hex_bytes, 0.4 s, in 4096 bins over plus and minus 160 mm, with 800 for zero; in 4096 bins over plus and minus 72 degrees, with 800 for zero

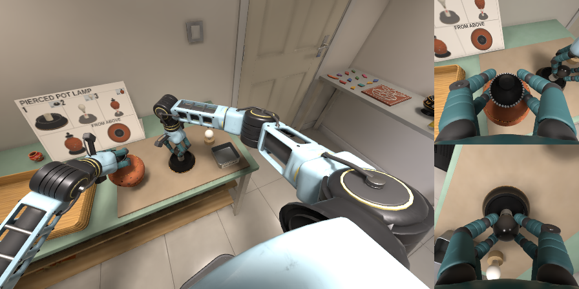R -167 528 436, 0 100 0, -86 0 52, 23, tips 20 -20 130, 19 19 131, -19 18 130, -19 -20 131. L -344 431 328, -11 62 77, 99 0 14, 32, tips 19 24 131, 19 -24 131, -19 -28 132, -19 28 132. Base. Camera 628, 0 75 66, 100 0 0

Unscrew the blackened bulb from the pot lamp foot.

8028027FC800800800B5380D75482780092085680090D8558006E285A800800800800800800B5C800800800800800800800800800800800800800800800
